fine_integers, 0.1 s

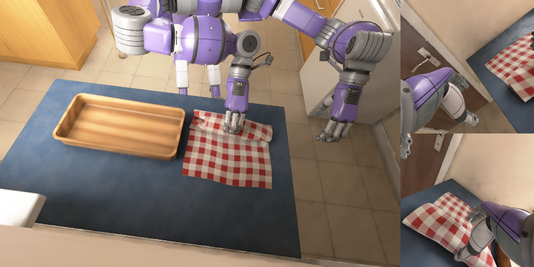R 545 23 66, 8 -3 -100, 96 -25 8, 78, tips 15 0 125, 21 93 125, 4 93 125, -13 94 121. L 623 263 110, 1 0 -100, -95 31 -1, 70, tips 15 -4 124, 21 -89 125, 4 -89 126, -13 -90 122. Base. Camera 874 -166 597, -48 12 -87, 15 99 5
54459,2346,6617,24328,18729,666,7847,1478,-27,12461,2106,9339,12514,375,9302,12505,-1273,9380,12141,62257,26259,10958,-18395,25401,-58,6985,1478,-432,12439,2133,-8889,12548,358,-8944,12560,-1260,-8975,12176,0,0,0

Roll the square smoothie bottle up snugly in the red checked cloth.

54591,2302,4317,24326,18737,655,5700,1478,1073,12461,2106,8039,12514,375,8102,12505,-1273,8180,12141,62279,26258,10930,-18398,25404,-55,6985,1476,-408,12389,2129,-8893,12545,362,-8949,12556,-1257,-8992,12176,1,-2,0
